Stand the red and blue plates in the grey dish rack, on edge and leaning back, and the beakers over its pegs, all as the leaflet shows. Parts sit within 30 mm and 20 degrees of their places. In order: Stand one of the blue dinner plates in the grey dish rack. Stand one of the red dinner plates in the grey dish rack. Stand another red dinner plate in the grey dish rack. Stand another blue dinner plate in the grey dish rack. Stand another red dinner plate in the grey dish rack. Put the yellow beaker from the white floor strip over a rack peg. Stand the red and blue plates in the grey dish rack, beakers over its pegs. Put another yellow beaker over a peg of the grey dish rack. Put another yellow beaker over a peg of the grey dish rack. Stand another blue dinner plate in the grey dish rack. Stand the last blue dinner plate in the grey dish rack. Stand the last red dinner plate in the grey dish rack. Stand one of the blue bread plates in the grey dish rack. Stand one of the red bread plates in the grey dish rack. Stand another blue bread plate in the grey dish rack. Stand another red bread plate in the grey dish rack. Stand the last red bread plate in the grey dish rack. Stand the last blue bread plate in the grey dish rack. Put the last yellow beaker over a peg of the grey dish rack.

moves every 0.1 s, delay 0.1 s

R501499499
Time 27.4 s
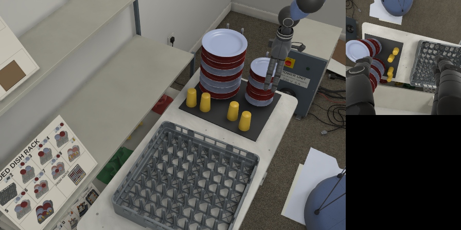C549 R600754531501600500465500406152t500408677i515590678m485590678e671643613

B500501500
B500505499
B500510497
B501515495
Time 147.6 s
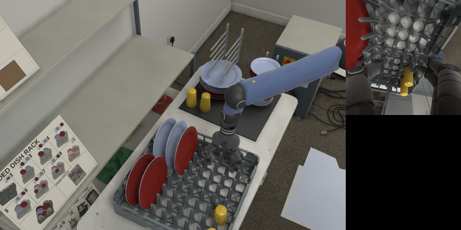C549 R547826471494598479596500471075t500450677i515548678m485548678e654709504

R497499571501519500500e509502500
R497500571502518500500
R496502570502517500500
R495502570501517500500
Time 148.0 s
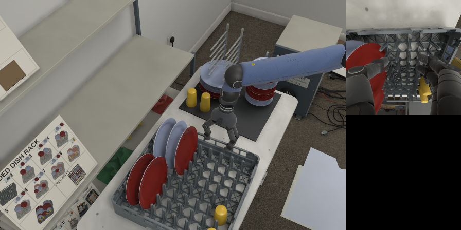C549 R546827502489598482584500445075t500450677i515548678m485548678e659710505

R494502570501516500500
R494503570502516500500e481506500
R494503570502515500500e475505499
R494502570502515500500
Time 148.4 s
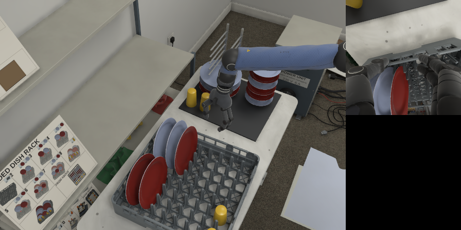C549 R543828532485598484568499427075t500450677i515548678m485548678e655713505

R493503570502515500500
R493504568502515500500
R492505566502514500500e446513493
R493504559503512499500
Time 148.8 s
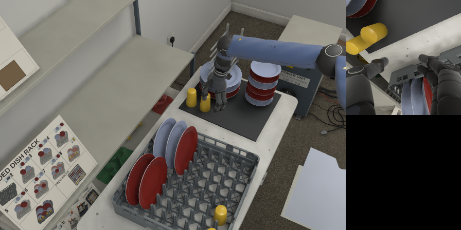C549 R541830562482598487551498414075t500450677i515548678m485548678e641716504

R493502551503510499500
R495503540502508500500
R495502530502506500500
R496500517502504500500
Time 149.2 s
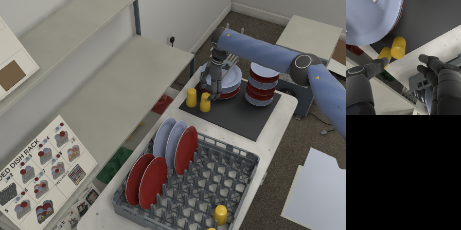C549 R538832584480598490539498408075t500450677i515548678m485548678e617723499

hold
R499498498
hold
hold
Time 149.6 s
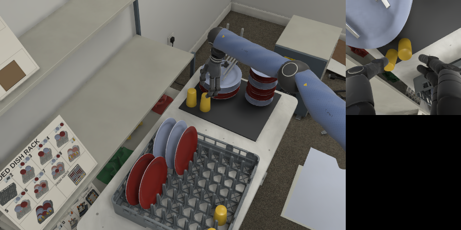C549 R537832587480598492536500407075t500450677i515548678m485548678e607728495

hold
R501509495t500505500i500495500m500495500
R501519494
R501525494t500505500i500495500m500495500
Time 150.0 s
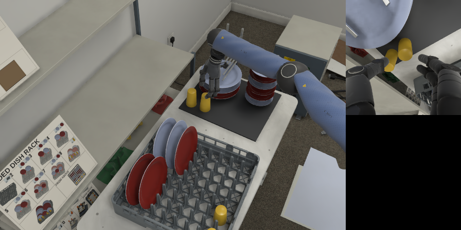C549 R537835587481598492537500407071t500453677i515546678m485546678e606729495

R501525495501500500500t500505500i500495500m500495500
R501520495t500505500i500495500m500495500
R502512496t500505500i500495500m500495500
R502504496t500506500i500495500m500495500
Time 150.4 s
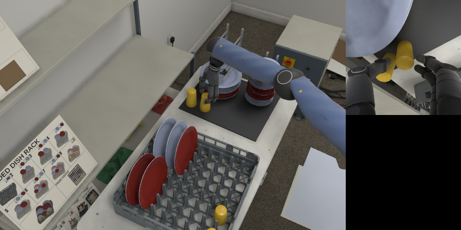C549 R537845587481598492537500407059t500459677i515540678m485540678e605736494

Rt500506500i500495500m500495500
Rt500506500i500495500m500495500
Rt500506500i500495500m500494500
Rt500506500i500495500m500494500
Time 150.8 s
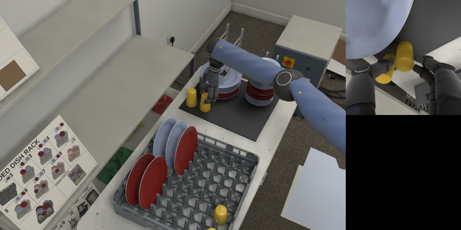C549 R537846587481598492537500407046t500466677i515535678m485534678e604737493

Rt500506500i500499500m500495500
Rt500500499m500494500
Rt500504499i500496499m500497499
Rt500510497i500491498m500494498
